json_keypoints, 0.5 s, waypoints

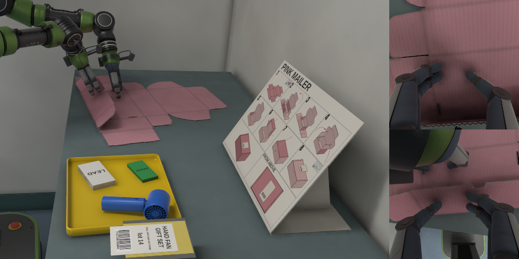R 450 70 54, 39 3 -92, 7 -100 0, 45, tips 0 -32 145, 12 31 145, -12 30 147. L 544 109 21, 21 1 -98, -11 -99 -4, 43, tips 0 30 146, 12 -30 146, -12 -30 147. Base. Camera 289 -1365 584, 32 84 -43, 94 -32 9
{"right": {"points": [403.3, 67.0, 164.1, 448.2, 102.7, 53.7, 452.8, 37.4, 53.8], "thumb": [0.0, -31.9, 145.4], "index": [11.5, 31.0, 145.3], "middle": [-11.5, 30.2, 146.8]}, "left": {"points": [518.0, 107.1, 138.7, 540.0, 77.2, 20.3, 547.0, 140.0, 22.6], "thumb": [0.0, 30.2, 145.5], "index": [11.5, -30.3, 146.3], "middle": [-11.5, -30.1, 146.5]}, "base": [0.0, 0.0, 0.000]}

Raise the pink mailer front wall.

{"right": {"points": [407.9, 67.5, 160.3, 452.5, 104.4, 49.9, 457.4, 37.1, 50.0], "thumb": [0.0, -31.8, 146.0], "index": [11.5, 34.1, 147.7], "middle": [-11.5, 30.5, 146.8]}, "left": {"points": [516.9, 106.4, 126.2, 538.2, 74.5, 7.1, 545.5, 144.7, 10.6], "thumb": [0.0, 37.1, 146.5], "index": [11.5, -30.6, 146.3], "middle": [-11.5, -30.2, 147.5]}, "base": [0.0, 0.1, 0.000]}
